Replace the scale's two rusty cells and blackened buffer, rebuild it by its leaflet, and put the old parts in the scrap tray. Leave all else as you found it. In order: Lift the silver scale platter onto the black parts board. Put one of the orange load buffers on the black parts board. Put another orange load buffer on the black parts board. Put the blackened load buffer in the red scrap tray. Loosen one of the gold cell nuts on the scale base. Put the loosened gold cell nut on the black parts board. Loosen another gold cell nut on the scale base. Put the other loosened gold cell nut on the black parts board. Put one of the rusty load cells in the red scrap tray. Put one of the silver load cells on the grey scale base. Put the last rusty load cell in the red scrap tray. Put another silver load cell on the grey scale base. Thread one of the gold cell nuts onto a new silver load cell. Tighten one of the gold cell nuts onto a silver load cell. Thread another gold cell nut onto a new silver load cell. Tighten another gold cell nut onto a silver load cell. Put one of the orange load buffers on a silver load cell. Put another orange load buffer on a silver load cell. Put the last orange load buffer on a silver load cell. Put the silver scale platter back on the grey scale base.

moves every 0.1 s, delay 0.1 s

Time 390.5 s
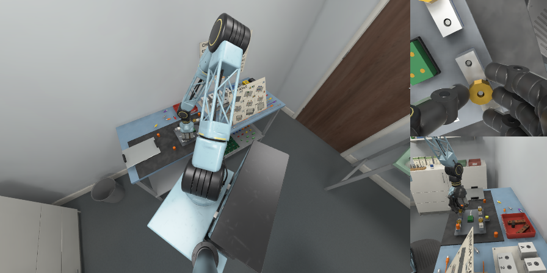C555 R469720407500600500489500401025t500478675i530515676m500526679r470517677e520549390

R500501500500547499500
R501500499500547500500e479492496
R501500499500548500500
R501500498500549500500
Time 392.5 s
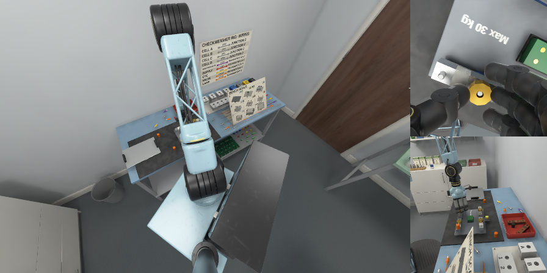C555 R468720406500600500576500565023t500478675i530515676m500524679r470517677e474539380

R500500501500558499500
R500501501500558500500
R500501501501558500500e487502496
R500500501501558500500
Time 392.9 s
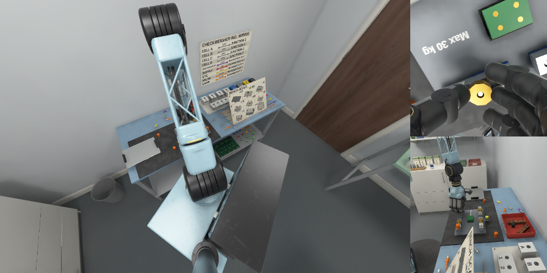C555 R468720407500600500599500488023t500478675i530515676m500524679r470517677e468539378

R500500501500558499500
R501500501500558500500
R501500501500558500500
R501500500500556500500t500504499m500493497e476504493
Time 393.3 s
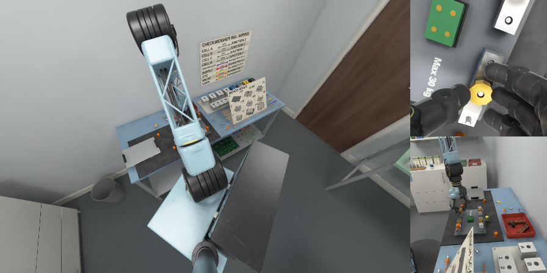C555 R468720407499600500559500419023t500479675i530515676m500525679r470517677e460540376

R500500500500546499500t500501500m500497499
R500500500500533499500t500499500m500501500
R500500500500518500500i500501500r500501500
Rt500499500i500502500m500501500r500502500
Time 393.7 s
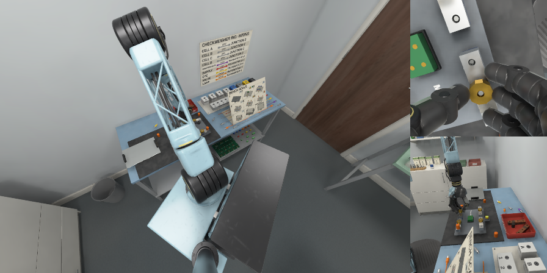C555 R468720407500600500512500401026t500477675i530515676m500526679r470517677e453542374

Rt500499500
Rt500497500i500504500m500502500r500504500
Rt500492500i500509501m500505499r500508501
Ri500510501m500503499r500508501
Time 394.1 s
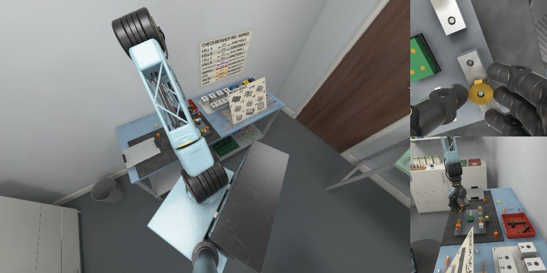C555 R468720407500600500511500401032t500474675i530520677m500529679r470521677e452542374

Rt500496501i500508501m500500499r500507501
Rt500498501
R500498500500498500500
R501493500500495500500
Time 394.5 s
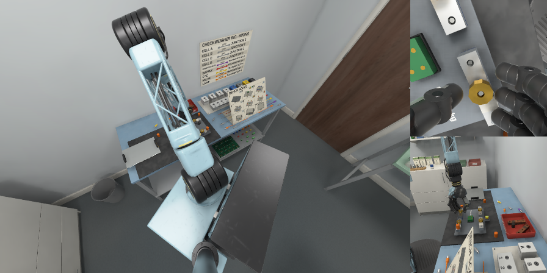C555 R468720407500600500512500401037t500469676i530527677m500529678r470528678e452542373

R500491499500486500500i500501501
R500492499500472500500
R500495500500458500500e519492502
R500498500500447500500e524493506
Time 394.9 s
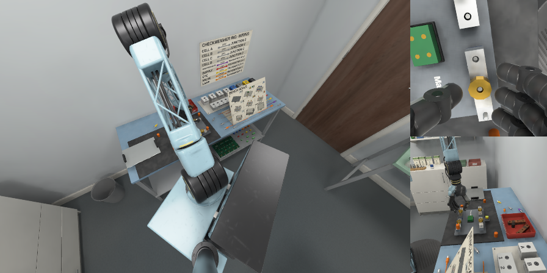C555 R468717407500600500547500412037t500469676i530528678m500529678r470528678e457538372

R500499499500441500500
R499500499500440500500
R499500499500440500500e524497507
R499500499500440500500
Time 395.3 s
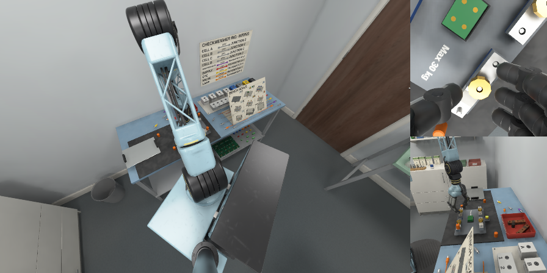C555 R468717407500600500597500476037t500469676i530528678m500529678r470528678e466537375

R500499499500440500500
R500499499499440500500
R501500499499440500500
R501500499499440500500
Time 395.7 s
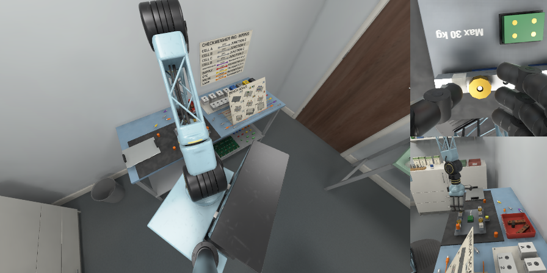C555 R468717406501600500582500558037t500469676i530528678m500529678r470528678e473536377

R501500499500440501500
R501500500500440501500
R501500500500440500500e522501506
R501500500500440500500
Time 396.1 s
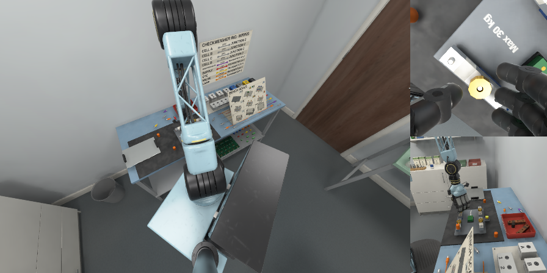C555 R468717406500600500510500600037t500469676i530528678m500529678r470528678e481536379

R501500500500440500500
R502500500499440500500
R501500500499440500500
R501500501500440500500
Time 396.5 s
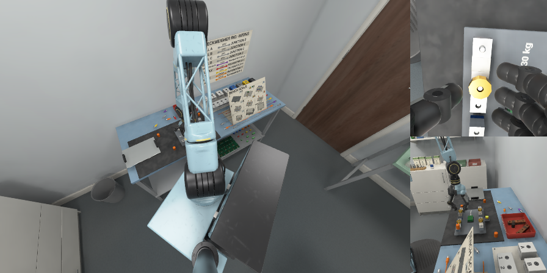C555 R469717406500600500431500572037t500469676i530528678m500529678r470528678e490537382

R501500501500440500500
R500500501500440500500
R500500501500442500500
R500500501500445501500
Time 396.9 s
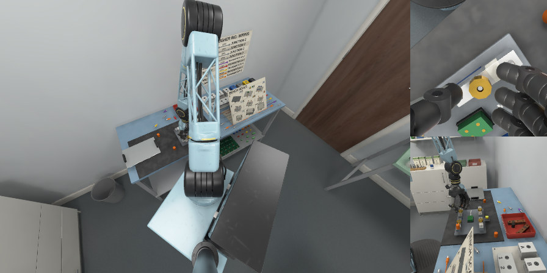C555 R469717407500600500400500496037t500469676i530528678m500529678r470528678e500539384

R499500500499447500500e536510508
R500500501500448500500
R500500501500449500500
R499500500500451500500
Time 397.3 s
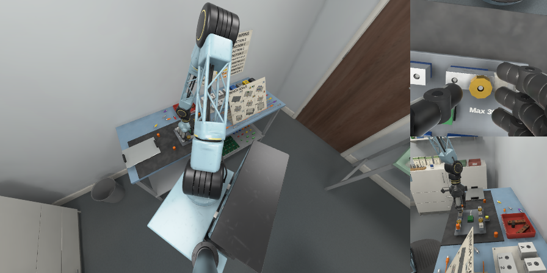C555 R469717407501600500429500429037t500469676i530528678m500529678r470528678e513543387

R499500500500452500500e527511505
R499501500500453501500
R500506500499455501500
R499508500500462500500t500503500i500496500m500497500r500498500
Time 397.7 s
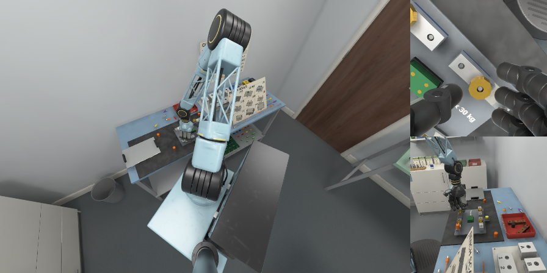C555 R469717407500600500488500401037t500469676i530528678m500529678r470528678e523548389

R499508500500475500500t500507500i500493500m500494500r500494500
R499505500500487500500t500510500i500490500m500491500r500491500
Rt500505500i500494500m500494500r500494500
R500501500t500506500i500494500m500501500r500495500
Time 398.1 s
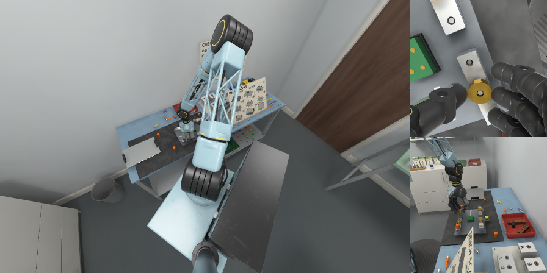C555 R468720407500600499513499401025t500476676i530520679m500525679r470521678e524551391

Rt500502499i500499499m500498499r500501500
Rt500504499i500498499m500495499r500499500
Rt500507497i500497498m500492498r500498499
R500500500500506500500
R500500500500514500500t500507497r500497499e497498500
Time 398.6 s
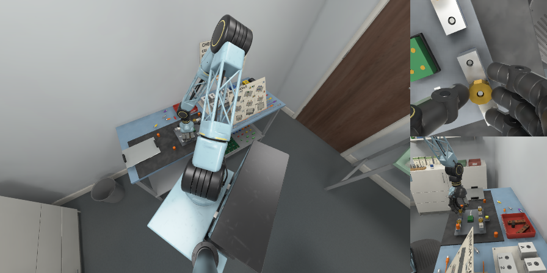C555 R469720407500600500512500401024t500478676i530516677m500525679r470519677e524550391

R500500500500527500500t500507498i500499500
R501500499500538500500m500492498e486493498
R501500499500544500500t500508498i500499500m500491498
R500500499500546500500e481492497
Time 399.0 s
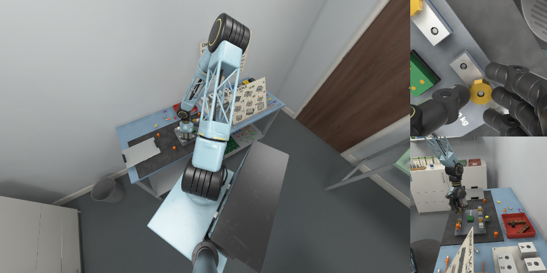C555 R469720407500600500471500404024t500478676i530515677m500525679r470517677e519548390

R501501499500547499500
R500501499500548499500e477492496
R500500499500549500500
R500500499500550500500
